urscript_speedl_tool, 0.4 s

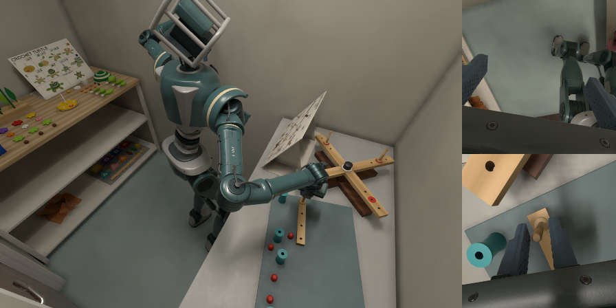R 305 775 534, 13 95 29, 90 1 -44, 23. L -178 514 1283, 0 100 1, 60 0 -80, 110. Base. Camera 865, 0 71 70, 100 0 0

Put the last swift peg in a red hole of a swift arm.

speedl(in_tool([-0.024, 0.000, 0.073, 0.00, 0.00, 0.00]), a=5) # right
rq_move(202) # right
speedl(in_tool([0.000, 0.000, 0.000, 0.00, 0.00, 0.00]), a=5) # left
rq_move(0) # left
set_base([0.000, 0.000, 0.000])
